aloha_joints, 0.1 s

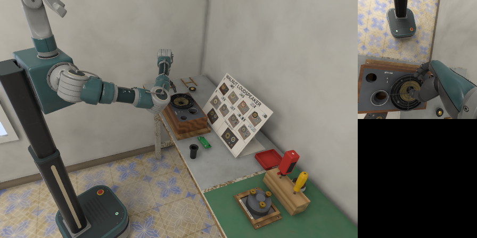R joints 65 24 -57 80 61 -106 -84, 598 -113 181, 40 -47 -79, -51 60 -62, 36, tips 15 22 125, 24 72 125, 7 72 125, -10 40 66, -22 40 59. Torso joints 770. Base. Camera -180 -970 898, 55 56 -62, 73 -68 3
[1.130, 0.411, -1.003, 1.405, 1.067, -1.844, -1.473, 0.37, 0.015, 0.022, 0.125, 0.024, 0.072, 0.125, 0.007, 0.072, 0.125, -0.010, 0.040, 0.066, -0.022, 0.040, 0.059, 0.770, 0.000, 0.000, 0.000]

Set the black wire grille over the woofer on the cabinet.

[1.152, 0.403, -0.987, 1.332, 1.118, -1.823, -1.364, 0.37, 0.015, 0.021, 0.125, 0.024, 0.073, 0.125, 0.007, 0.072, 0.125, -0.010, 0.040, 0.066, -0.022, 0.040, 0.059, 0.771, 0.000, 0.000, 0.000]
